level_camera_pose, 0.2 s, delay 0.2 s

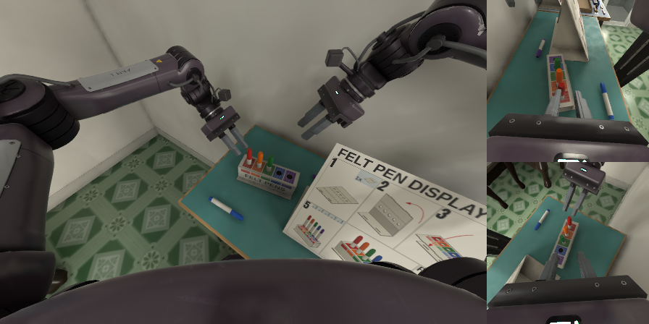R 162 304 328, -54 84 -1, -2 0 100, 38. L -10 399 341, 60 65 -47, -60 -1 -80, 26. Base. Camera 534, 0 81 59, 100 0 0
R541576332446584499498500600038 L498600335560565453440499420026 B500500500

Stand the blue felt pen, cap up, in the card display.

L496599323541585468442498419038
